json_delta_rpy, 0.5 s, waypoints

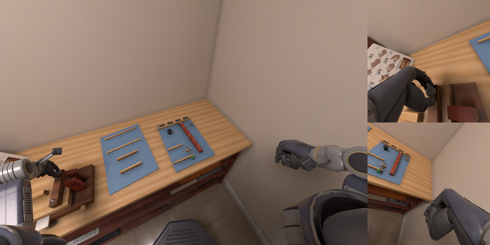R 304 -390 262, -1 0 -100, 100 1 -1, 0, tips 21 44 80, 17 48 124, 6 44 75, -10 40 66, -22 38 59. L 400 575 119, 1 0 -100, -67 -74 0, 19, tips 15 -30 124, 23 -65 125, 6 -64 124, -10 -40 64, -21 -39 57. Base. Camera 113 -7 703, 70 -6 -72, -9 -100 0

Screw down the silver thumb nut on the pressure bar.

{"right": {"position": {"x": -0.3, "y": 0.2, "z": 0.1}, "thumb": {"thumb_x": 0.0, "thumb_y": -0.5, "thumb_z": 0.1}, "index": {"index_x": -0.3, "index_y": -0.3, "index_z": 0.3}, "middle": {"middle_x": -0.2, "middle_y": 0.3, "middle_z": -0.7}, "ring": {"ring_x": -0.1, "ring_y": -0.6, "ring_z": 0.5}, "little": {"little_x": 0.0, "little_y": 0.0, "little_z": -0.1}}, "left": {"position": {"x": -0.7, "y": 1.4, "z": -1.1}, "rotation": {"roll": 0.4, "pitch": 0.1, "yaw": -59.5}, "grip": 0.03, "thumb": {"thumb_x": 3.1, "thumb_y": -26.4, "thumb_z": -10.1}, "index": {"index_x": -1.4, "index_y": 15.1, "index_z": -4.1}, "middle": {"middle_x": 0.2, "middle_y": 12.2, "middle_z": -4.3}, "ring": {"ring_x": 0.1, "ring_y": 0.1, "ring_z": -5.7}, "little": {"little_x": 0.5, "little_y": -0.8, "little_z": -4.5}}}
